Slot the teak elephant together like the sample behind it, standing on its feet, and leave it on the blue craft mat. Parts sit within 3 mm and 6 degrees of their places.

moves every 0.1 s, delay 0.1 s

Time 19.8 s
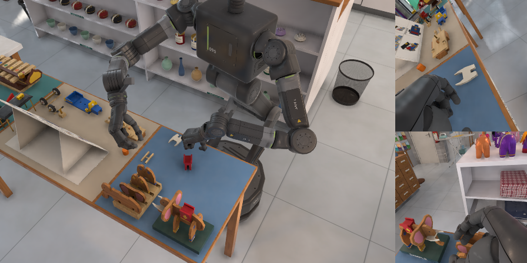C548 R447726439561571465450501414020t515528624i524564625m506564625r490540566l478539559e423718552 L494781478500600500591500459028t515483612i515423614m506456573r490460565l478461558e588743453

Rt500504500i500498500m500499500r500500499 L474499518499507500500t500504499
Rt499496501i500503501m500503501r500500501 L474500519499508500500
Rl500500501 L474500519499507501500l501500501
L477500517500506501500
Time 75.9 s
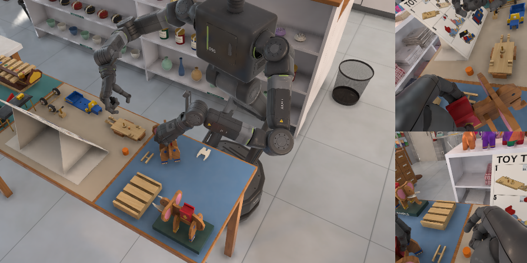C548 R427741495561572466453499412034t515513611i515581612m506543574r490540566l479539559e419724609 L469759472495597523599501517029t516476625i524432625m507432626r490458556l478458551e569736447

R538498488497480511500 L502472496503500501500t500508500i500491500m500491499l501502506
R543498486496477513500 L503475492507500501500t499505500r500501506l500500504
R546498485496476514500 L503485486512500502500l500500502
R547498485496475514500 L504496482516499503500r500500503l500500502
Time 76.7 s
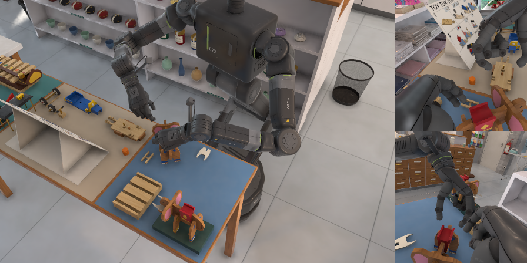C548 R461741484543590494520484403034t515513611i515581612m506543574r490540566l479539559e419729582 L471752462490583555598500518046t515484625i523423625m507423625r490459565l478460558e575736446

R546498487496476513500 L504511482518499504500t500494500i500508500m499508500
R547498487496475514500 L504514483518499504500i500505500m500505500
R547498487496475514500 L504519485517500503500t500495500i500505500m500505500
R547499488496475514500 L503522488515500503500t500495500i500504500m500504500
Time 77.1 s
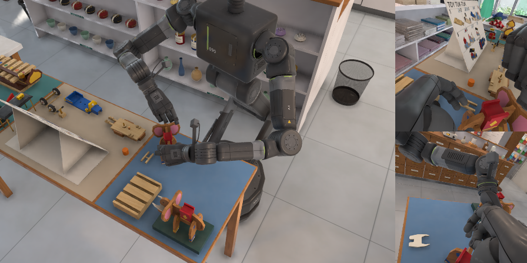C548 R480741479525597501556487418034t515513611i515581612m506543574r490540566l479539559e423727562 L473758455485566574598500519035t515479625i523429625m506429625r490459566l479461560e576740449

R546504488496476513500 L502523491514500503500
R544511489496477513500 L502520493511500502500i500501500m500501500
R537526492497481511500e519500470 L501513497507500501500t501492498i500504499m500504499r500500498l500499499
R526540494498486508500 Lt500498500i500501500m500501500r500500499l500499500e499500500
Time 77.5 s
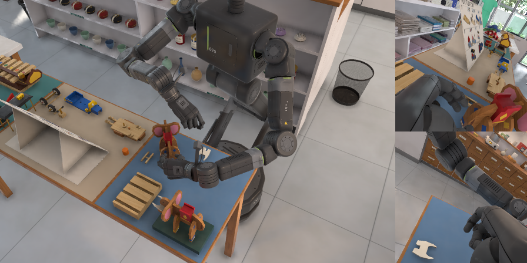C548 R496747474507600502580496440035t515513611i515581612m506543574r490540566l479539559e431725545 L473765452483553583598500519026t515474624i523433625m506433625r490459566l479461560e573744453

R516549498498491504500 Lt500494498i500503499m500503499r500500499l500500499
R510552499499495502500 Lt499503501i500498501m500498501r500500501l500500501
R506553500499497502500
R506552500499497502500 Lm500498501
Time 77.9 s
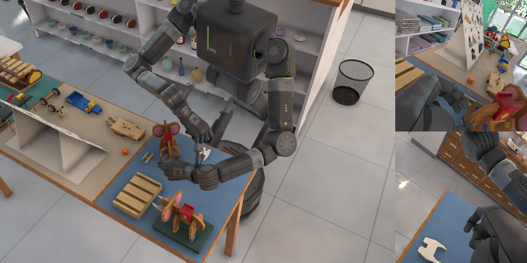C548 R501768472501600501586499448035t515513611i515581612m506543574r490540566l479539559e436733545 L473766452483552584598500519024t515472624i524433626m506433625r490460566l478461560e573744452

R505543500499497501500
R504530500499498501500
R501515501
hold
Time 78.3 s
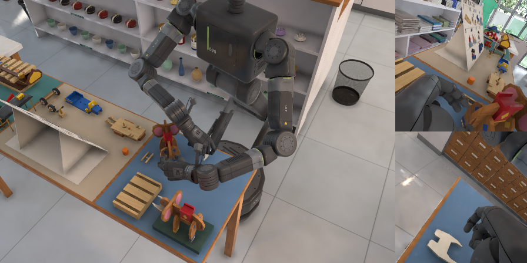C548 R503781472500600500587500451035t515513611i515581612m506543574r490540566l479539559e440738547 L473766452483552584598500519026t515474625i523432626m506433625r490459566l478461560e573744452

hold
L500499501
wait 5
R500505501500501500500 L499501505
R501512500 L497504510
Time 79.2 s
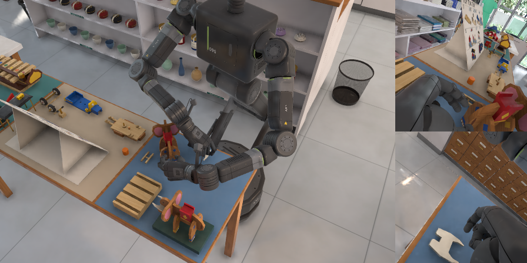C548 R503782472500600500587500451035t515513611i515581612m506543574r490540566l479539559e440739547 L473766452483552583598500519026t515474625i523432626m506433625r490459566l478461560e573744452

R502514500 L497506513
R502511500 L497506512t500496500i500504500m500503500
R501509501499501500500 L498505511499500499500t500493500i500506500m500505500
R500508501 L497504510i500507500m500505500
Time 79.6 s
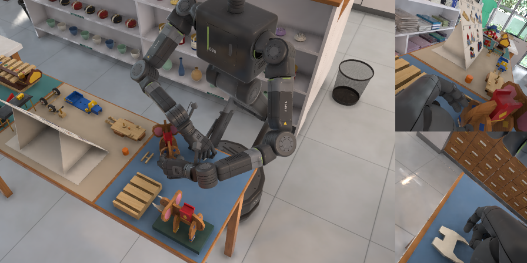C548 R503787472500600500587501450035t515513611i515581612m506543574r490540566l479539559e442741548 L472768456484553583598500519023t515472625i524434626m506434626r490459566l478461560e573746454

L498502507t500494500i500507500m500506500
Lt500495500i500507500m500506500
R500501502 Lt500495500i500507500m500506500
Lt500495500i500507500m500506500
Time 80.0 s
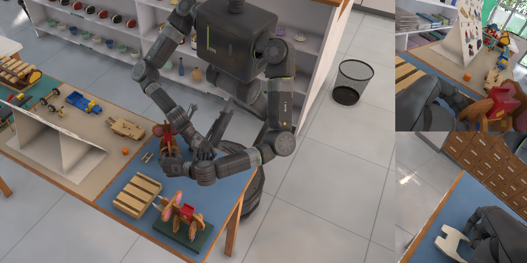C548 R503788472500600500586500449035t515512611i515581611m506543574r490540566l479539559e442741548 L471769458484553583598500519008t515465625i524442626m506441626r490459566l478461560e573746454

Ri500500501 Lt500499499i500502499m500506499
Lt501494498i499505498m500502499l501500499
Rt500500501 Lt501486495i498507497m500504497r500500498l501500498
Lt502480493i498509496m499506496r500500497l501500497
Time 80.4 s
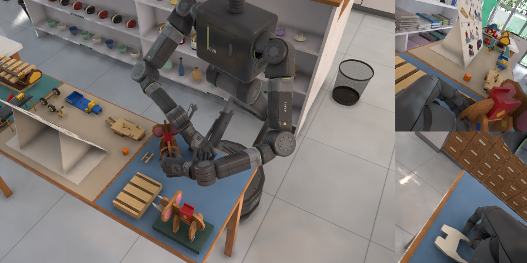C548 R503788472500600500586500449035t515512611i515581612m506543574r490540566l479539559e442741548 L471769458484553583598500519006t515465625i524445626m506444626r490459566l479461560e573746454

Ri500501501 Lt502480493i498510496
Lm499507496r500500497l501500497
Lr500500497
R499500502t501505496i501496496 Ll500500498
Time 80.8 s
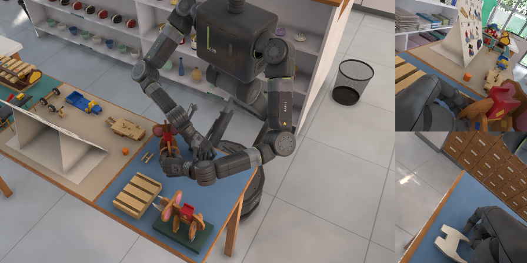C548 R503788472500600500586500449034t515512611i515581612m506543574r490540566l479539559e442741548 L471769458484553583598500519004t515464624i524445626m506444625r490460562l479460556e573746455

Lm500507497r500500497l500500498
R500500501t501504496i501496496
Rt500503498i500497499 Lr500499497l500499498
Rt500505499i500495499
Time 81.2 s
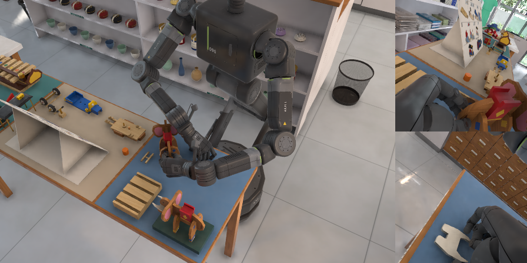C548 R503789472500600500586500449027t516517607i516577608m506543574r490540566l479539559e442741548 L471769458484553583598499519004t515463624i524445626m506444625r490460559l479460554e573746454

Ri501495500
Rt501504500i501495500 Lr500499498l500499498
Rt500498500i500499500
Rt500501499i500497499m500500499r500500499l500501499
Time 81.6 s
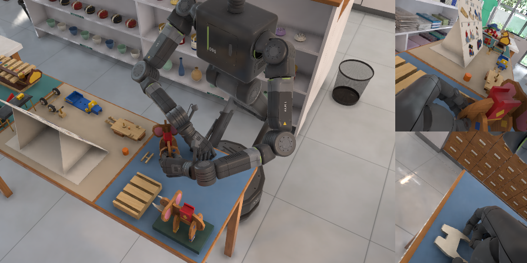C548 R503789472500600500586500449023t516520607i517572608m506543574r490540566l479539559e442741548 L471769458484553583598500519004t515463624i524445626m506444625r490458557l478459551e573746454

R500501502t500503499i500496498m500500497r500500497l501500497 L500499501r499499499
Rl501501497
R500501501t501505499i501495499m500500497r500500497
R500501501t500504499m500500497r500500497l501500497
Rm500500497l500500498
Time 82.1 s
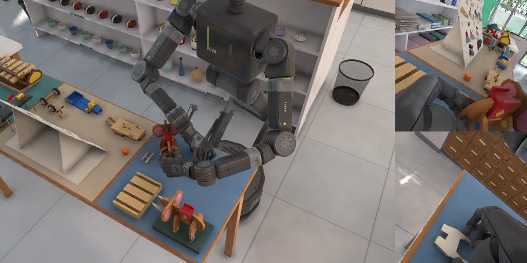C548 R503789472500600500586500449023t517520607i517572607m506544571r491540563l479540556e442741548 L471769458484553583598499519004t515463624i524445626m506444625r490458556l478459551e573746454

Rm500500497r500500497l500500498
Rm500500497r499500497l500500498
hold
Rm500500497r500501497l500501498
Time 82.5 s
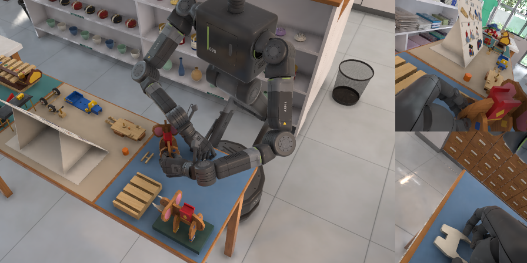C548 R503789472500600500586500449023t517520607i517572607m506544567r490540559l479540553e442741548 L471769458484553583598499519004t515463624i524445626m506444625r490458556l478459551e573746454

hold
R500498501t500506498i501494498m500501498
R500495501t500511497i501489497r499502500l500501500
R500491501t501516495i502484494r499502499
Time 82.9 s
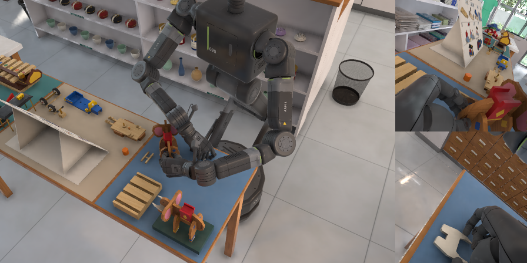C548 R503788472500600500586500449023t517520607i517572608m506544564r490541557l479541552e442741548 L471769458484553583598500519004t515463624i524445626m506444625r490458556l478459551e573746454

R500487502l500501499
R499483502500501500500t501517494i503483493m500500499
R498472503500503500500
R497460504500505500500
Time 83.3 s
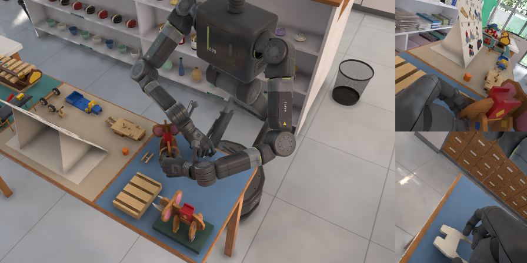C548 R503781472500600500585500448023t517520607i517572608m506545563r490543556l478542551e440739548 L471769458484553583598500519004t515463624i524445626m506444625r490458556l478459551e573746454

R496449505500506501500
R495446505500507501500
R493452507501511502500
R492462510501514502500
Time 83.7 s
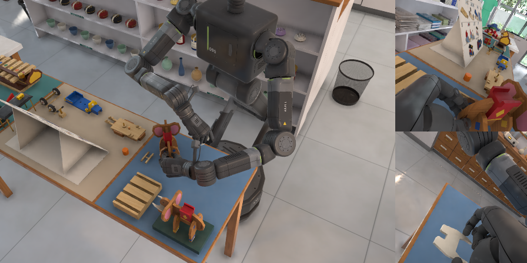C548 R501761474498600500579502439023t517520607i517572608m506545563r490543556l478542551e435732546 L471769458484553583598500519004t515463624i524445626m506444625r490458556l478459551e573746454

R490474511501517502500
R490482512500518502500
R489489513500519502500
R489492513501519503500
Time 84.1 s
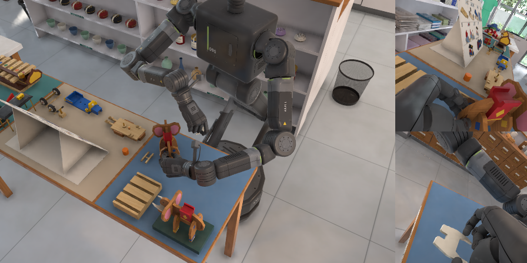C548 R497753478496600501561504421023t517520607i517572608m506545563r490543556l478542551e431729549 L471769458484553583598500519004t515463624i524445626m506444625r490458556l478459551e573746454

R489496513501519503500
R489498512501519503500
R489499512501520503500
R489499513501520503500
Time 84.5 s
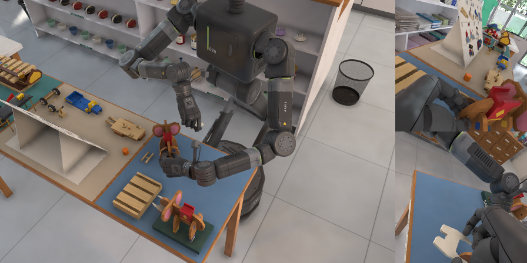C548 R492752483493600504537507407023t517520607i517572608m506545563r490543556l478542551e430730551 L471769458484553583598499519004t515463624i524445626m506444625r490458556l478459551e573746454

R489499513500519503500
R489499513500519503500
R489499512501519503500
R489499512501519502500
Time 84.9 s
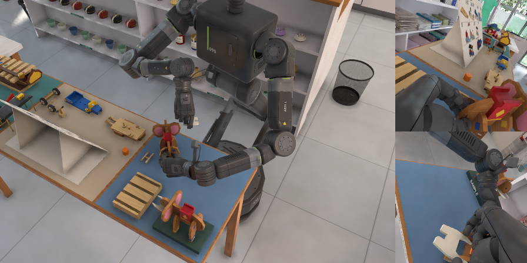C548 R487752488490599507510508401023t517520607i517572608m506545563r490543556l478542551e430731552 L471769458484553583598499519004t515463624i524445626m506444625r490458556l478459551e573746454

R489499513501519503500
R489500513501520503500e501500498
R489500512500519503500e498494497 Li497511496r500499500
R489499512500519503500e495488496
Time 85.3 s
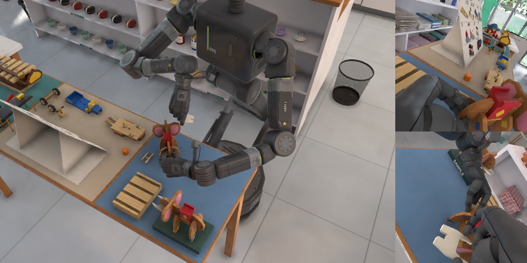C548 R482752493490599511482509402023t517520607i517572608m506545563r490543556l478542551e430731552 L471769458484553583598499519004t515463624i524445626m506444625r490457556l478459551e573746454

R489499513501519503500e494485494
R488498513501520503500e495485493
R488499512501520503500e494483493
R489499512501519503500e490470490
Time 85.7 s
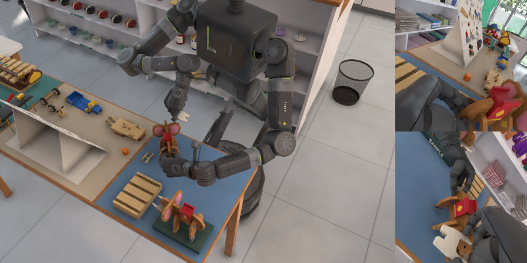C548 R478752498489598514456508411023t517520607i517572608m506545563r490543556l478542551e427725550 L471769458484553583598500519004t515463624i524445626m506444625r490457556l478459551e573746454

R489499512501519503500e487459488
R488499513501519503500e488455489
R488499512501520502500e493458490
R489499512500520502500e496462491
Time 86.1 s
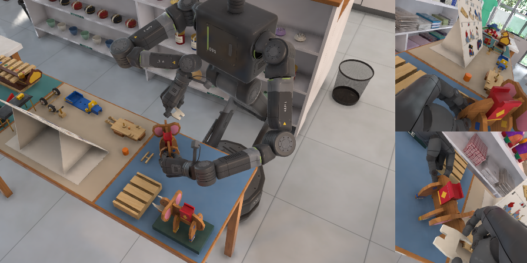C548 R473752502490598518433507426023t517520607i517572608m506545563r490543556l478542551e423708546 L471769458484553583598500519004t515463624i524445626m506444625r490457556l478459551e573746454

R489499512500520502500e498466492
R488498513501520503500e499469493
R488499513501520503500e501474494
R489500512501519503500e500480496
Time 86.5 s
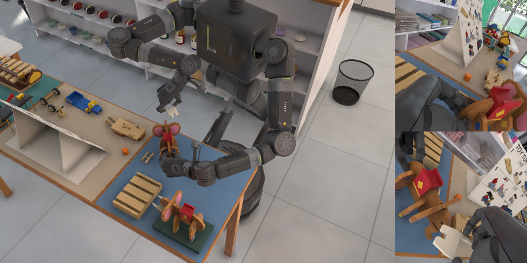C548 R468752507492597521415504447023t517520607i517572608m506545563r490543556l478542551e423695543 L471769458484553583598500519004t515463624i524445626m506444625r490457556l478459551e573746454

R489504512500519503500e501486497
R489509512501519503500e501490497
R489519512501518502500e502494497
R491526510501516502500e504495494
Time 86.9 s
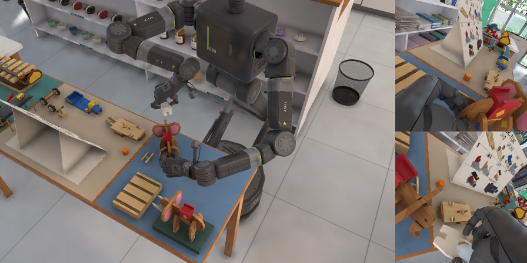C548 R464757512495597524404502471023t517520607i517572608m506545563r490543556l478542551e423691542 L471769458484553583598500519004t515463624i524445626m506444625r490457556l478459551e573746454

R494525505500512501500e506494492
R497519499500507501500e507492490
R500511494e509493489
R502505491500501500500e508493490
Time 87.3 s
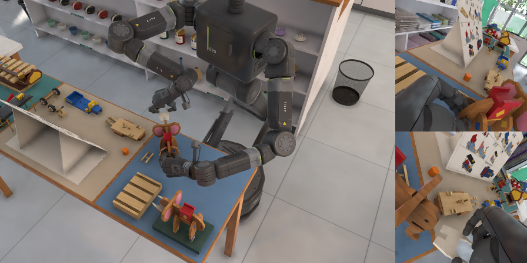C548 R462765512496597525401500483023t517520607i517572608m506545563r490543556l478542551e426688538 L471769458484553583598500519004t515463624i524445626m506444625r490457556l478459551e573746454

hold
R500500498
hold
Rt499517494m500501500r500500499
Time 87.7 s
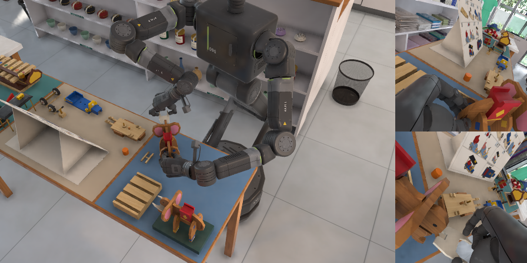C548 R462766510496597525401500483023t517520607i517572608m506545563r490543556l478542551e427687537 L471769458484553583598500519004t515463624i524445626m506444625r490457556l478459551e573746454

hold
R501499501498500500500
R503500499495499500500
R503501497495499500500
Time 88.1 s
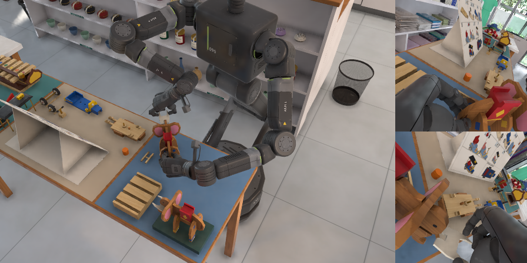C548 R462766509496597522401500483023t515520607i517572608m506545563r490543556l478542551e427687537 L471769458484553583598500519004t515463624i524445626m506444625r490457556l478459551e573746454

R503502495
R502501494499500500500
R502501494
R501501494
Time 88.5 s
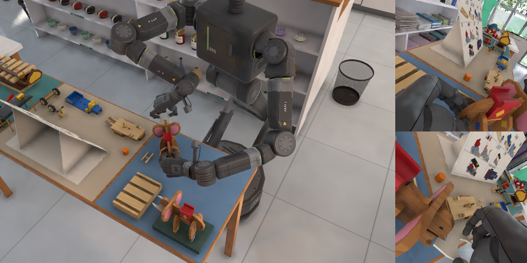C548 R463767507496598520402499483023t515520607i517572608m506545563r490543556l478542551e428688536 L471769458484553583598500519004t515463624i524445626m506444625r490457556l478459551e573746454

R501501494
R501501493
R502501493
R501500494
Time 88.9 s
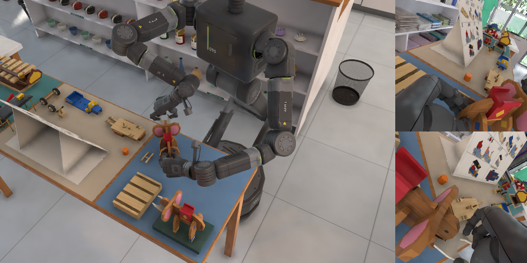C548 R464768504496598520402499483023t514520607i516572608m506545563r490543556l478542551e429689535 L471769458484553583598499519004t515463624i524445626m506444625r490457556l478459551e573746454

Rt503517494
hold
hold
R501500498
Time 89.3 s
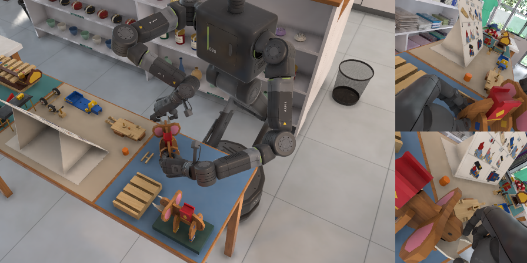C548 R464768503496598520402500483023t515520607i516572608m506545563r490543556l478542551e429689534 L471769458484553583598500519004t515463624i524445626m506444625r490457556l478459551e573746454

R501500496
R501501495
R502501495
R502501494
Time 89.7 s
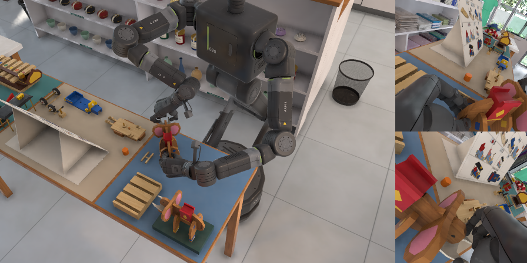C548 R464768501496598520402499483023t515520607i516572608m506545563r490543556l478542551e430690533 L471769458484553583598499519004t515463624i524445626m506444625r490457556l478459551e573746454

R502500494
R502501493
R502501494
R501500494
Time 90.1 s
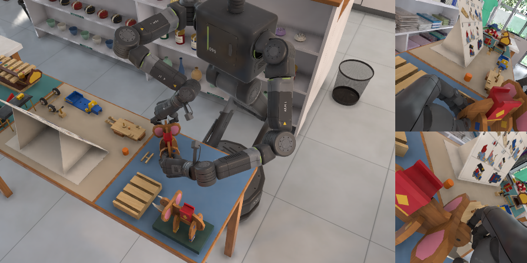C548 R465769499496598520401499483023t515520607i516572608m506545563r490543556l478542551e431690532 L471769457484553583598500519004t514463624i524445626m506444625r490457556l478459551e573746454

R501500495
R501500497
hold
hold
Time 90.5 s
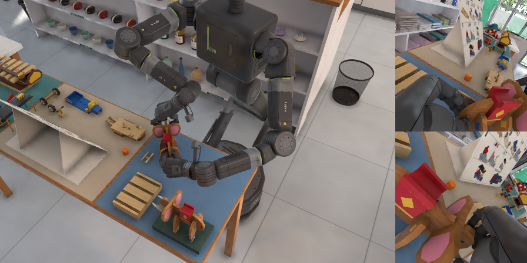C548 R465769498496598520402500483023t514520607i516572608m506545563r490543556l478542551e432690531 L472769457484553583598499520004t514463624i524445626m506444625r490457556l478459551e573746454

R500499499
hold
R500499501t505517494
R499498503
R499498504t502509498i501491497
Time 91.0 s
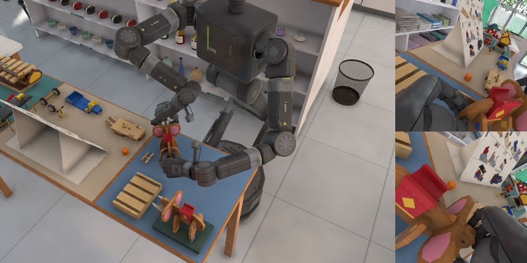C548 R465769498496598520402500482023t515520607i517572608m506545563r490543556l478542551e432690532 L472769457484553583598500520004t514463624i524445626m506444625r490457556l478459551e573746454

R499499503t499500500i500500501
Rt498499500i500501500 Lt502491497i499506498m500503499
R500499501t498498500i500502500 L500500503t499500500i500501500m500501500
R500498501t499497500i500503500 Lt500501500i500499500m500499500
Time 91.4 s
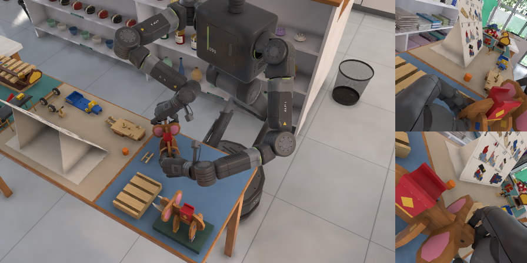C548 R465769498496598520402500483024t514520607i516573609m506545563r490543556l478542551e431690532 L471769458484553583598500519005t515464625i524445626m506444625r490457556l478459551e573746454

Rt500493503i499507502m500499505r500498503l500499501 L500499502t500501500i500498500m500498500
R499497508t500493506i498510507m500499506r500498506l501498505 L501496496t500501500i499498500m500497500
R497495518t501494505i499508506m500500506r500499505l500499504 L503490487t500502500i500497500m500497500
R495491527m500500506r500500503l500499503e488491513 L504483479t500508500i500491500m500492500r500502503l500500502
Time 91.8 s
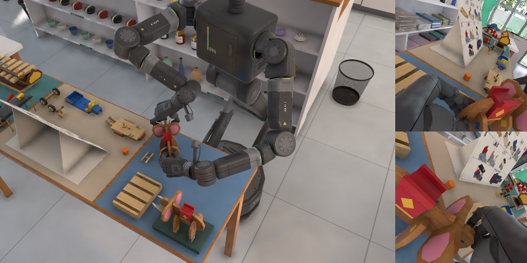C548 R465769500496598520402499483035t514512611i515582613m506544568r490541560l478540554e430690533 L472769457484553583598499519009t515466625i524442626m506441626r490457556l478459551e573745454

R495486531t501499502m500499505r500500502l501498503e487488515 L505477477t500510500i500488499m500490500r500503504l500501503
R495476531m500499504r500500502l501498503e490473514 L505470475r500502507l501502506
R496463529r500500502e494453514 L505462474
R496459526i500499500r500500502e499446514 L505460476i500499500r500500504l500500503
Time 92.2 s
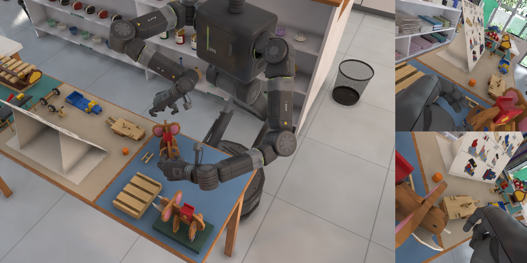C548 R462761512496598519402499483038t515511614i515584615m506544574r490541563l479538557e426679539 L474759446484553583598500519029t514475625i524431625m506432626r490460562l478460555e572739449

R497465521r500500502l500501501e501455514 L505466481l500500502
R498477514r500500502e501471511 L503478488r500500502l500500502
R499489507l500501501 Lr500500502l501501502
L499497500
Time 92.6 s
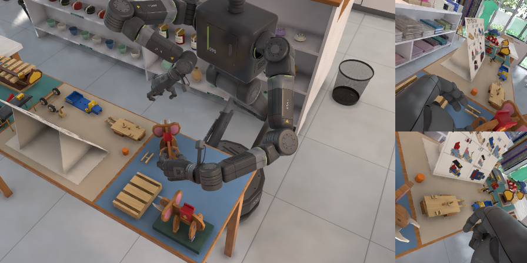C548 R461749519496598519402499483037t515511614i515583615m506544574r490541565l478539559e426666544 L475748439484553583598500519030t514476625i524431625m506431626r490460565l478461559e571735445

hold
Rr500499501
hold
hold
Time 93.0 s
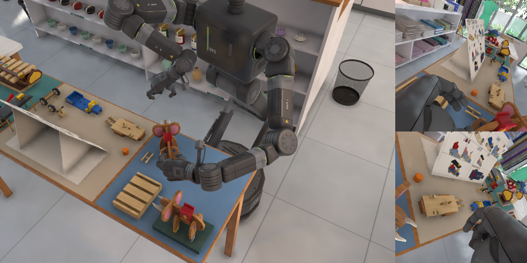C548 R461749519496598520402499483037t515511614i515583615m506544574r490540566l478539559e426666544 L475747439484553583598500519030t514476625i524431625m506431626r490460566l479461559e570735445

L501499502
R500499501
L500499502
hold
hold
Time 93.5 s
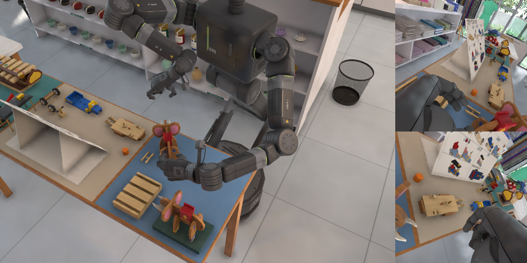C548 R461749519496598520402500483037t515511614i515583615m506544574r490540566l478539559e426666544 L475747439484553583598500519030t514476625i524431625m506431626r490460566l479461559e571735445

hold
hold
hold
hold
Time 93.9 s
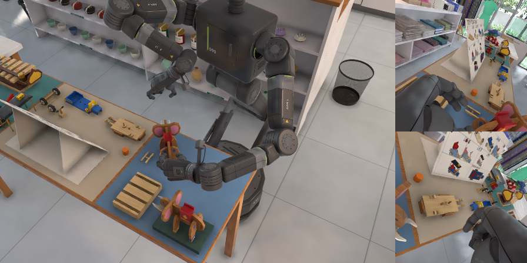C548 R461749519496598520402499483037t515511614i515583615m506544574r490540566l478539559e426666544 L475748439484553583598500519030t514476625i524431625m506431626r490460566l479461559e571735445

hold
hold
hold
hold
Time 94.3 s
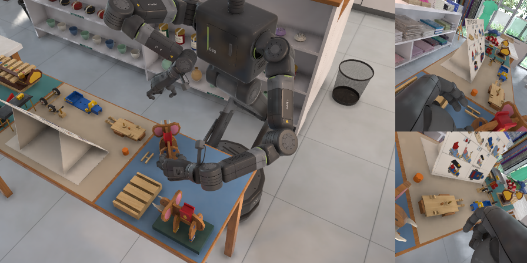C548 R461749519496598520402499483037t515511614i515583615m506544574r490540566l478539559e426666544 L475748439484553583598500519030t514476625i524431625m506431626r490460566l479461559e571735445

done
